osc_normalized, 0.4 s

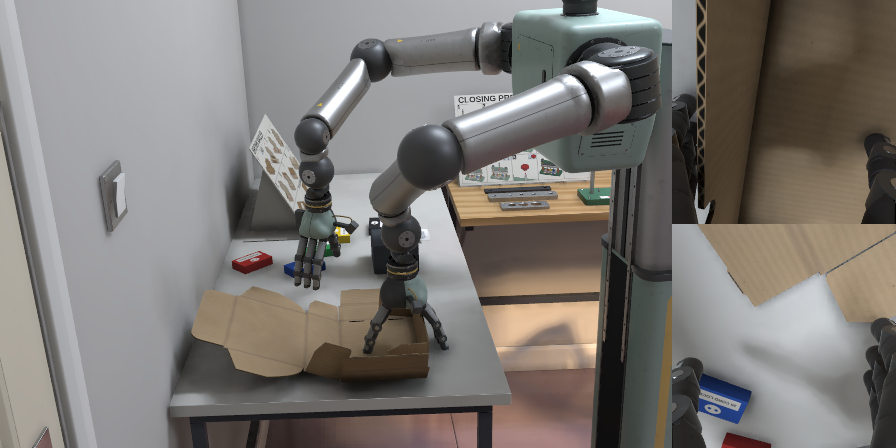R 545 -215 879, 0 -11 -99, 54 84 -9, 126, tips 0 -76 145, 23 74 147, 0 74 147, -23 74 147. L 408 63 817, -1 0 -100, 100 3 -1, 126, tips 0 76 145, 23 -74 147, 0 -74 147, -23 -74 146. Base. Camera 657 1471 1598, -8 -94 -34, -99 11 -6

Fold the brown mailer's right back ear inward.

[0.143, -0.009, -0.185, 0.002, -0.013, -0.053, -1.00, 0.000, 0.000, 0.000, 0.000, 0.000, 0.000, 0.000, 0.000, 0.000, 0.000, 0.000, 0.000, 0.001, 0.002, 0.000, 0.000, 0.000, 0.000, -0.86, 0.000, 0.000, 0.000, 0.000, 0.000, 0.000, 0.000, 0.000, 0.000, 0.000, 0.000, 0.000, 0.000, 0.000, 0.000]
